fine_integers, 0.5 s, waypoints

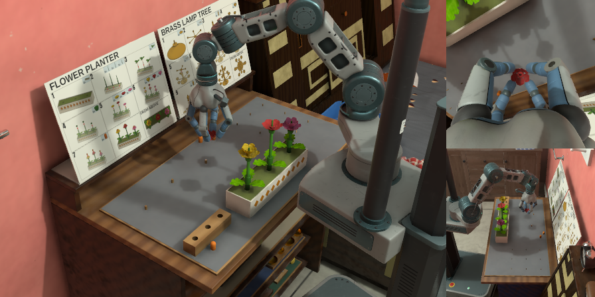R 505 183 155, -9 3 -100, 84 54 -6, 37, tips 0 -28 157, 28 0 158, 0 27 157, -28 0 157. Camera -588 1130 1089, 61 -56 -57, -67 -74 1
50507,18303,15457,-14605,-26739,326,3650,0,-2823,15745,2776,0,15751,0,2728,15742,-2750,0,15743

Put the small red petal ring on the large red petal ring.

38788,12545,26526,-13494,-27241,500,2170,0,-2624,15679,2449,0,15655,0,2421,15650,-2445,0,15652
